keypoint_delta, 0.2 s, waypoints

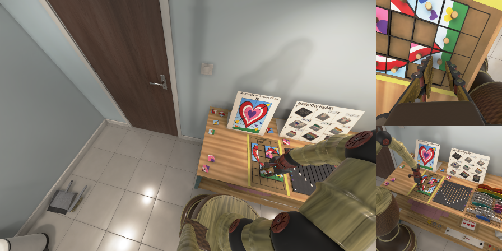R 515 868 211, 0 100 -1, 8 -1 -100, 27. Base. Camera 905, 0 83 56, 100 0 0

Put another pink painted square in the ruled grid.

R463484511497500501502500502 B500500500
